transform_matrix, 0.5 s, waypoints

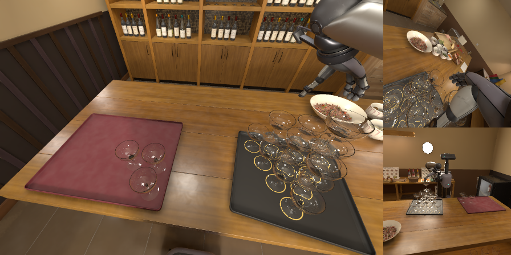R 503 -296 1277, 0 -2 -100, 11 -99 2, 81, tips 12 -19 99, 17 97 100, 3 98 101, -10 98 97. Base. Camera 130 9 1500, 68 9 -72, 13 -99 0
matrix: 0.994 0.110 0.002 0.503 0.110 -0.994 -0.021 -0.296 -0.001 0.021 -1.000 1.277; gripper: 0.081; thumb: 0.012 -0.019 0.099; index: 0.017 0.097 0.100; middle: 0.003 0.098 0.101; ring: -0.010 0.098 0.097
base: 0.000 0.000 0.000

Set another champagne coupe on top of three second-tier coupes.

matrix: 0.719 0.695 0.001 0.597 0.695 -0.719 -0.014 -0.151 -0.009 0.011 -1.000 1.229; index: 0.017 0.098 0.100; middle: 0.003 0.099 0.100; ring: -0.011 0.098 0.097
base: 0.000 0.000 -0.001
